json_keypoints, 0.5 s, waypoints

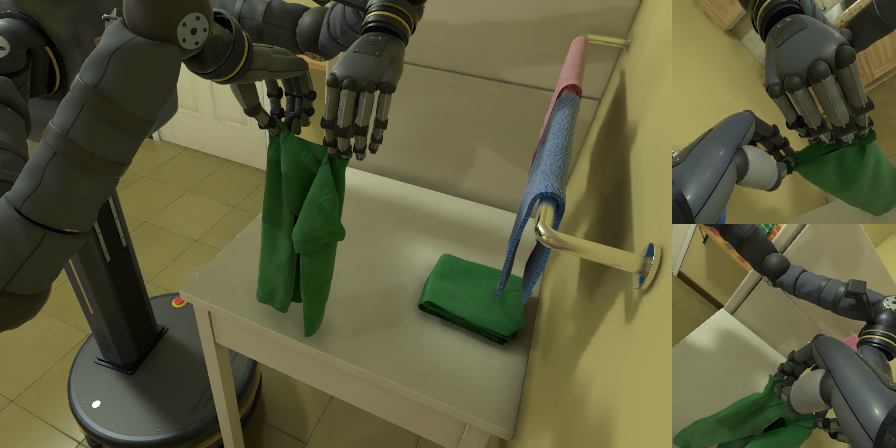R 460 -148 1150, 14 22 -96, 14 96 24, 0, tips 15 42 122, 21 56 125, 4 54 125, -12 50 122, -27 52 109. L 554 -162 1147, -3 -24 -97, 7 97 -24, 0, tips 16 -44 122, 21 -58 125, 4 -57 124, -12 -54 122, -27 -56 110. Base. Camera 699 -655 1422, -23 76 -61, 95 32 4
{"right": {"points": [443.2, -174.5, 1265.5, 458.7, -157.6, 1147.3, 461.6, -138.4, 1152.1], "thumb": [15.0, 42.4, 122.5], "index": [21.2, 55.9, 125.4], "middle": [4.3, 54.3, 124.8], "ring": [-12.3, 50.1, 121.8], "little": [-27.1, 52.2, 109.3]}, "left": {"points": [557.2, -133.0, 1263.4, 554.8, -152.2, 1144.5, 553.4, -171.5, 1149.3], "thumb": [16.3, -43.5, 121.6], "index": [21.5, -58.3, 124.7], "middle": [3.9, -57.0, 124.4], "ring": [-12.4, -54.2, 121.9], "little": [-27.2, -55.6, 109.6]}, "base": [0.0, 0.0, 0.000]}

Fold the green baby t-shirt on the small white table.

{"right": {"points": [439.5, -194.5, 1267.3, 455.3, -175.9, 1149.4, 458.1, -156.7, 1154.4], "thumb": [16.3, 54.3, 117.5], "index": [20.4, 46.2, 121.6], "middle": [4.6, 51.0, 123.4], "ring": [-12.3, 50.5, 121.8], "little": [-27.2, 52.6, 109.3]}, "left": {"points": [554.8, -149.6, 1264.9, 552.9, -171.0, 1146.4, 551.4, -190.2, 1151.5], "thumb": [16.9, -52.0, 118.7], "index": [20.8, -50.6, 121.9], "middle": [4.1, -54.8, 123.4], "little": [-27.1, -55.6, 109.6]}}
